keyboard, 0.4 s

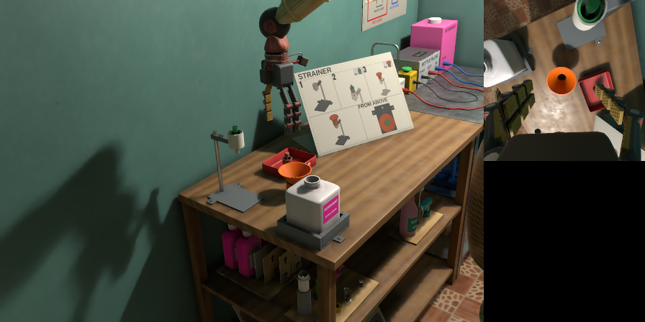R 64 527 1278, 0 100 0, -47 0 88, 110. Base. Camera 761, -4 45 89, 100 9 0

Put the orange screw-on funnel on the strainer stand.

> d30 f82 w5 q28 z8
